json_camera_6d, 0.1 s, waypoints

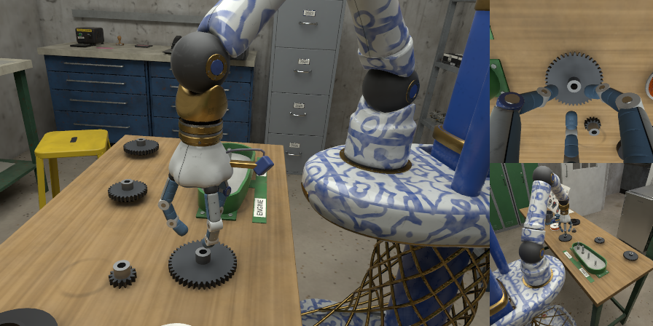R -68 102 550, -5 91 42, -55 32 -77, 41, tips 0 -29 146, 25 15 147, -25 14 147. Base. Camera 387, 5 -91 -40
{"arm": {"position": [-0.068, 0.102, 0.550], "rotation": [0.832, 0.267, -0.487, -0.553, 0.322, -0.768], "gripper": 0.041, "thumb": [0.000, -0.029, 0.146], "index": [0.025, 0.015, 0.147], "middle": [-0.025, 0.014, 0.147]}, "base": [0.000, 0.000, 0.000]}

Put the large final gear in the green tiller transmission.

{"arm": {"position": [-0.068, 0.102, 0.550], "rotation": [0.832, 0.268, -0.486, -0.553, 0.322, -0.769], "gripper": 0.040, "thumb": [0.000, -0.028, 0.146], "index": [0.024, 0.014, 0.147], "middle": [-0.023, 0.014, 0.147]}, "base": [0.000, -0.001, 0.000]}
